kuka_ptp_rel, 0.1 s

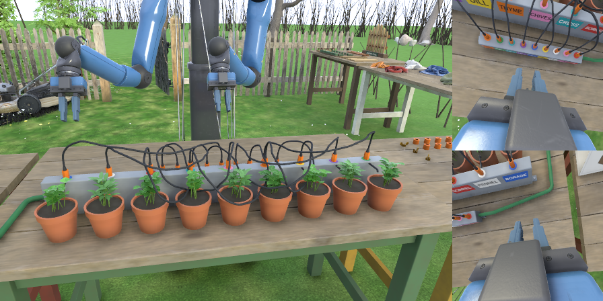R joints 42 15 106 20 -98 -35, 505 -499 212, 50 0 -87, -1 -100 0, 24. L joints -39 5 119 -19 -99 32, 468 -9 213, 52 0 -86, -1 -100 0, 24. Torso joints 749. Base. Camera 1506 -200 518, -90 18 -40, 18 98 2

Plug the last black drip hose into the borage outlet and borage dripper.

END
